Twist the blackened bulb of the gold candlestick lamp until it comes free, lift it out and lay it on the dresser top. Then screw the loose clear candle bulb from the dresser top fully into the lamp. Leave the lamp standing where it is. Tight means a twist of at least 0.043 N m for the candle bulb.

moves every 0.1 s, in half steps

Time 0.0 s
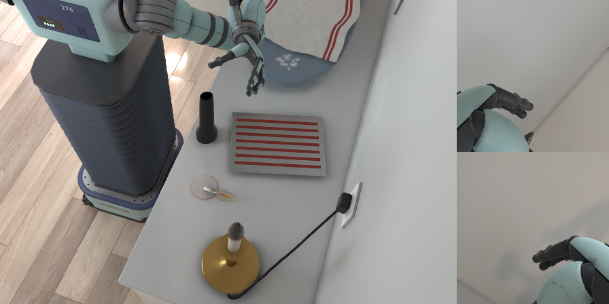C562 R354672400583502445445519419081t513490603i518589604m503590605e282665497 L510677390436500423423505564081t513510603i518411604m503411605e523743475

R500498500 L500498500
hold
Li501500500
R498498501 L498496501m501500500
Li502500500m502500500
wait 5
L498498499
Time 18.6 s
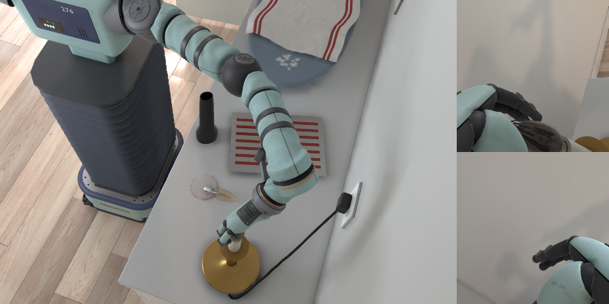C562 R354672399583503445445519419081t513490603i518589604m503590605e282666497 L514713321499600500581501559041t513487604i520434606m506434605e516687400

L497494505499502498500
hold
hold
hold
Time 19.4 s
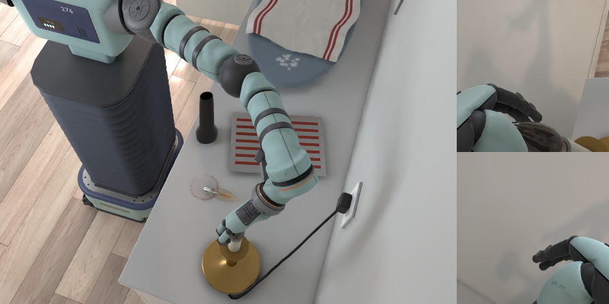C562 R354672399583503445445519419081t513490603i518589604m503590605e282666497 L514712321500600500581500558041t513487604i520434606m506434605e515687399

hold
hold
Lt499494500i500506500m500505500
L497498505
Lt500494500i500506500m500505500
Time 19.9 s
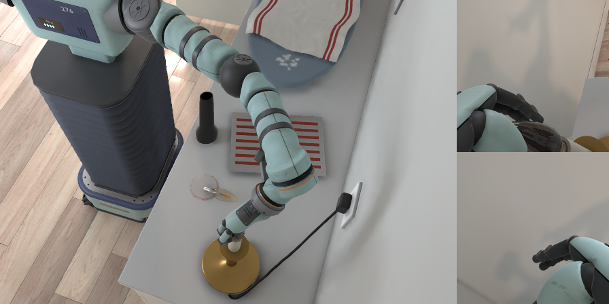C562 R354672399583503445445519419081t513490603i518589604m503590605e282666497 L514713321500600500581500558032t512483604i520439606m506438605e515687399

Lt500495500i500506500m500505500
Lt500501500i500506500m500505500
Li500501500m500503500
L499496502t501494499i499503499m500502499
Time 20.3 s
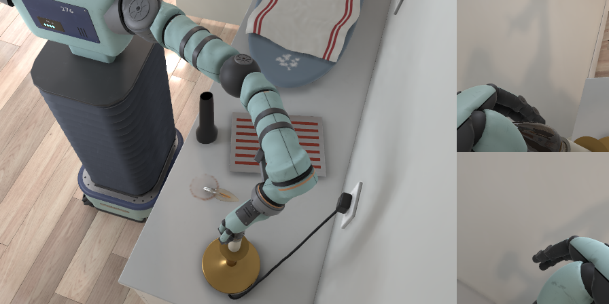C562 R354672399583503445445519419081t513490603i518589604m503590605e282666497 L514713321500600500581500558029t512484605i520442606m506442606e515687399

Lt501486497i499504498m500503498
Lt502482496i499507498m499505498
Lt502484496
Li499508498m500507498
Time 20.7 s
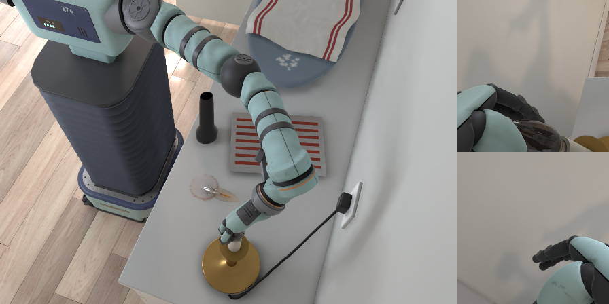C562 R354672400583503445445519419081t513490603i518589604m503590605e282666497 L514713321500600500581500558025t513480604i520442605m505442605e515687399

Lm500507498
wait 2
L499496502500486500500
L499496502500458500500
L499496504500430500500
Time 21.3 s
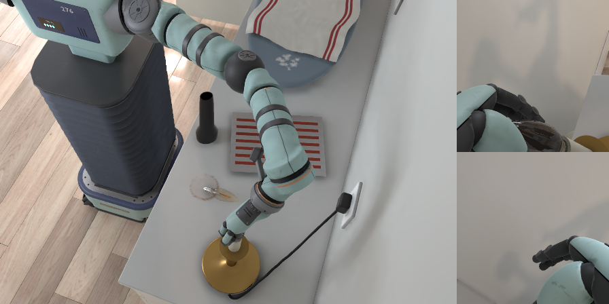C562 R354672399583503445445519419081t513490603i518589604m503590605e282666497 L514713321500600500571500570025t513480604i520443605m505442605e519686404

L499498504500408500500
L497498505500396500500
L497500503500394500500
L497500503500392500500
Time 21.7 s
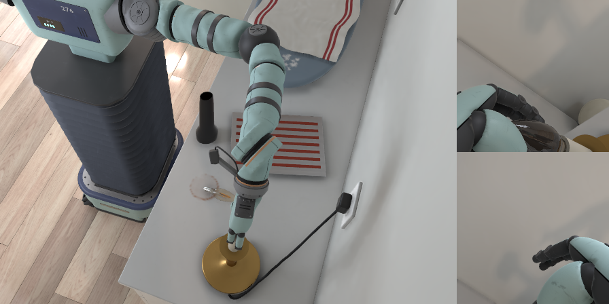C562 R354672400583502445445519419081t513490603i518589604m503590605e282666497 L514713321500600501504499600025t512480604i520442605m505442605e526680415

L499502502499392498500
L499502502499392498500
L499500502499390498500e466510443
L499502502499390498500
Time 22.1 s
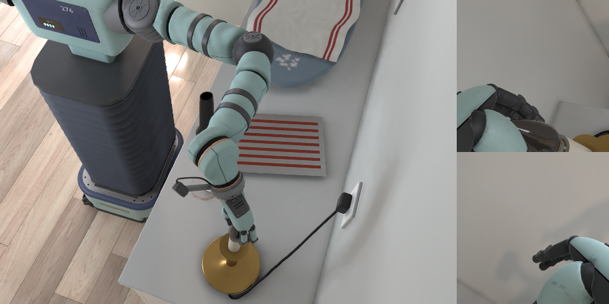C562 R354672400583502445445519419081t513490603i518589604m503590605e282666497 L514713321499600500429499570025t512479604i521442605m505442605e521681408

L499502502501392498500
L499500502502402499500
L499500502501418498500t500487497i498510498
L501500502501446498500
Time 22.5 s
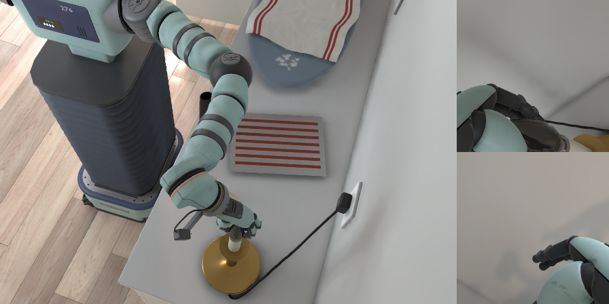C562 R354672400583502445445519419081t513490603i518589604m503590605e282665497 L514713321499600499400499505025t513479604i521442605m505442605e509681394

R501496504 L501498502501476498500
hold
hold
hold
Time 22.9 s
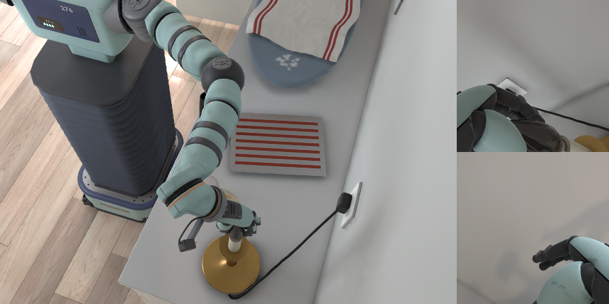C562 R354672400583502445445519419081t513490603i518589604m503590605e282665497 L514713321500600499400500494025t512480604i520442605m505442605e506681392

L499496502t501493499i499504499m500503499
L499494502t500499500i500499500m500500501e496492501
Lt500501500m500499500e496490499
Lt500501500i500499500m500499500
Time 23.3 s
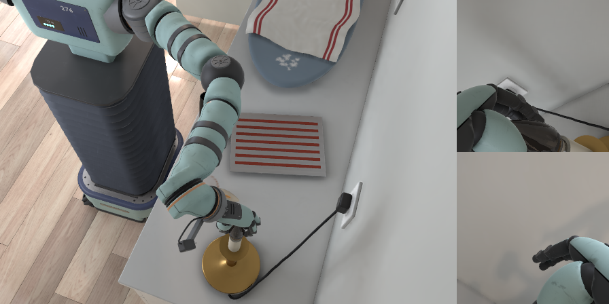C562 R354672400583503445445519419081t513490603i518589604m503590605e282665497 L514713321500600500400500494028t512481604i521441606m505440606e506679392

Lt500502500i500498500m500498499
L499494504500504500500t500503500i500497500m500497500
L499496504500528500500t500506500i500493500m500494500
L501496502500556500500t501505500i500495500
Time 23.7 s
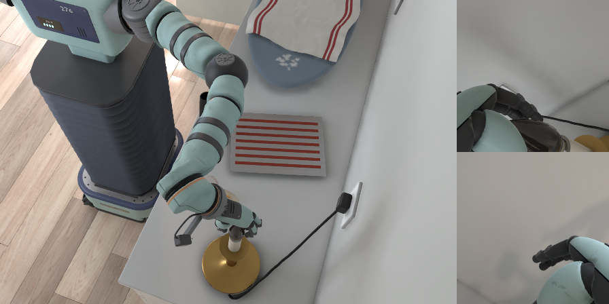C562 R354672399583502445445519419081t513490603i518589604m503590605e282666497 L514712321500600500400500509037t512485604i521436606m505436605e508680394

L501498504501580502500t501503500
L501496504501598502500
L501496504499608502500
L499496504499608502500
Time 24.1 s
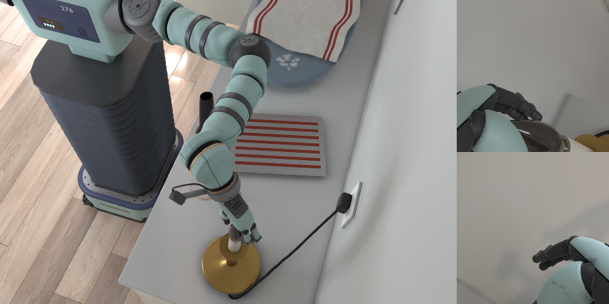C562 R354672400583502445445519419081t513490603i518589604m503590605e282666497 L514713321500600501434499575040t513487604i521434606m505434605e521680407

L499496502499608502500
L498496501501608502500
L501496502499608502500
L501496502499608502500
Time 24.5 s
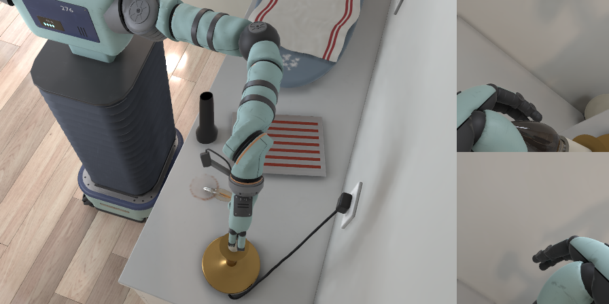C562 R354672400583502445445519419081t513490603i518589604m503590605e282665497 L514712321501600501511499599040t513487604i521434606m505434605e526679415

L502496501499606502500
L500496500499604502500
L498496501498592501500
L499498502500570500500
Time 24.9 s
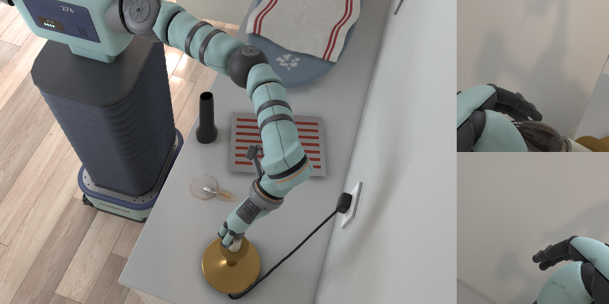C562 R354672399583503445445519419081t513490603i518589604m503590605e282665497 L515712321499600500574501567041t513487604i521434606m505434605e520686404

L497496503500540500500
hold
L500496506
hold
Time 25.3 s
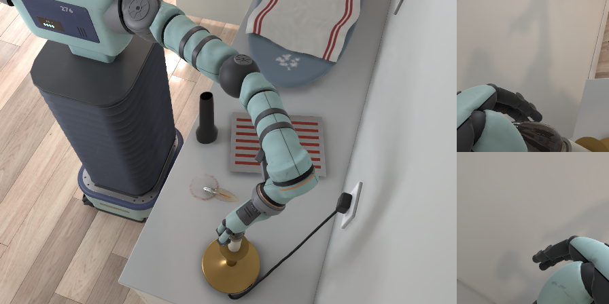C562 R354672400583502445445519419081t513490603i518589604m503590605e282666497 L514712321499600500582501558041t513487604i521434606m505434605e515687399

hold
hold
Lt500494500i499506500m500505500
L497496503
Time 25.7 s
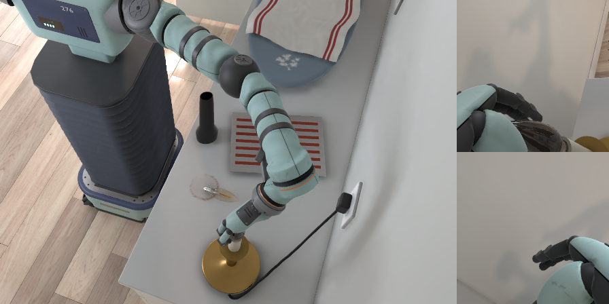C562 R354672399583503445445519419081t513490603i518589604m503590605e282666497 L514712321500600500581500558036t513485604i520437606m505436605e515687399

Li500506500m500505500
Lt500496500i500506500m500505500
Lt500501500i500506500m500505500
L499496502i500501500m500505500
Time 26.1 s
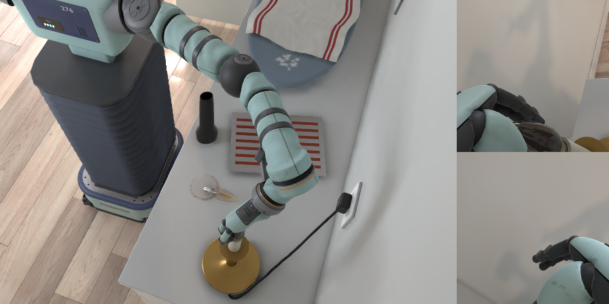C562 R354672400583503445445519419081t513490603i518589604m503590605e282665497 L514712321499600500581501558029t512483604i520442606m505441606e515687399

Lt501495499i500503499m500502499
Lt501488498i499505498m500503498
Lt501485497i499506498m500504498
Lt501489498i499505499m500503499
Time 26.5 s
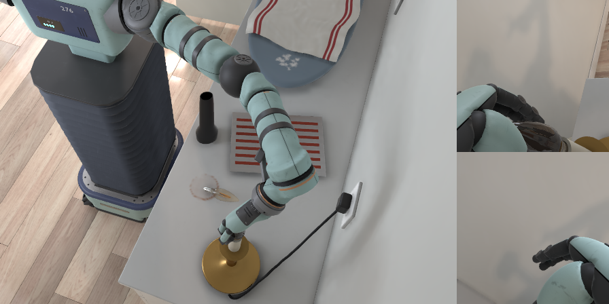C562 R354672400583503445445519419081t513490603i518589604m503590605e282666497 L514712321500600500581500558026t513480604i520442605m505441605e515687399

Li499506499m500505499
Li499507499
L499496502
hold
L499496502500486500500
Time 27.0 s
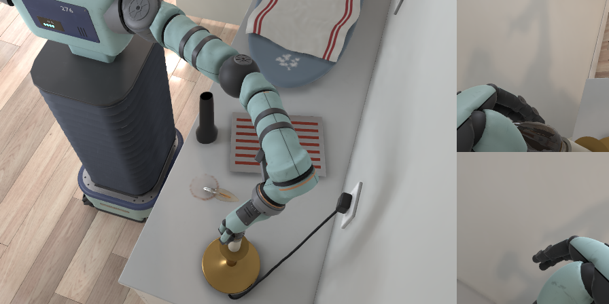C562 R354672400583502445445519419081t513490603i518589604m503590605e282666497 L514712321500600500580500559026t513481604i520443606m505442605e515687399

L499496502500458500500e537486546
L499498504500430500500
L500498506500408500500t500488497
L499498504500396500500t501487497i499507498
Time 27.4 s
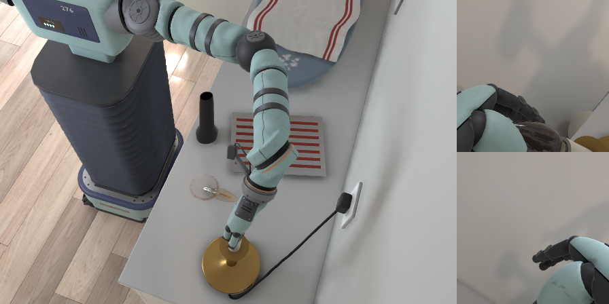C562 R354672400583502445445519419081t513490603i518589604m503590605e282665497 L514712321500600501534499594026t512480604i520442606m505442605e524682412

L499500504500392500500t502486497i499508498m500506498
L499500502500392500500
L499500502500392500500i499509498
L499500502499392498500
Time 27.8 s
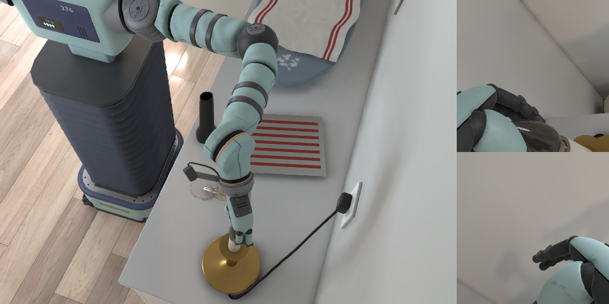C562 R354672400583502445445519419081t513490603i518589604m503590605e282665497 L514712321499600500455499589025t512479604i521442606m505442605e525679414

L499500502499390498500
L499498502499400498500
L499498502501418498500
L499498502501438498500
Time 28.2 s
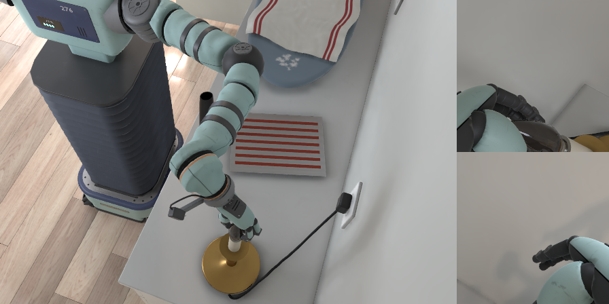C562 R354672400583502445445519419081t513490603i518589604m503590605e282665497 L514712321499600500408499540025t512479604i521442606m505442605e517681402

L499496502501454498500
L499494502501460498500
L501492502500462500500
L499490502500464500500
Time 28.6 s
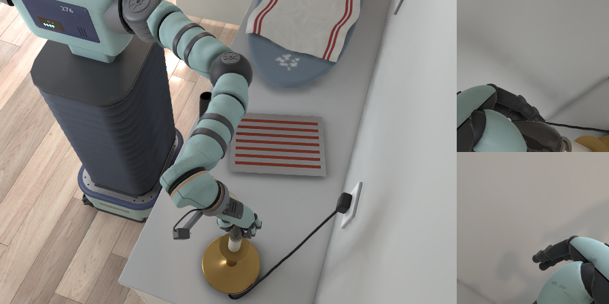C562 R354672400583503444445519419081t513490603i518589604m503590605e282666497 L514712321499600500400499510025t512480604i521442606m505442605e510681396

L499492502499464498500
L499492502499472498500e472484483
L499492502e483480490
L499492504500498500500e495494497
